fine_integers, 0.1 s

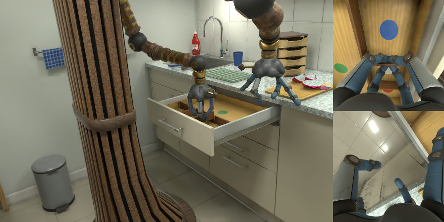R 485 -411 984, 1 0 -100, 100 1 1, 62, tips 0 -41 172, 143 0 160, 0 40 172, -146 0 158. L 374 -89 836, 2 0 -100, -70 -72 -1, 8, tips 0 14 177, 12 2 177, -2 -14 178, -14 -2 177. Base. Camera -485 -1205 1413, 47 81 -35, 85 -53 -8
48528,-41106,98361,22105,22249,53,6180,0,-4106,17219,14344,-9,15988,18,4035,17241,-14599,-18,15752,37418,-8885,83644,-29033,11749,-206,813,0,1407,17693,1247,199,17727,-174,-1366,17785,-1440,-159,17728,0,0,0

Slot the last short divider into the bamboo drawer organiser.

48521,-41109,98361,22105,22249,55,6167,0,-4110,17218,14735,-9,15599,18,4029,17248,-14568,-19,15834,37408,-8912,83376,-29150,11647,-245,0,-200,-107,16720,-566,-1198,16523,1141,821,16299,355,1221,16539,-1,2,3
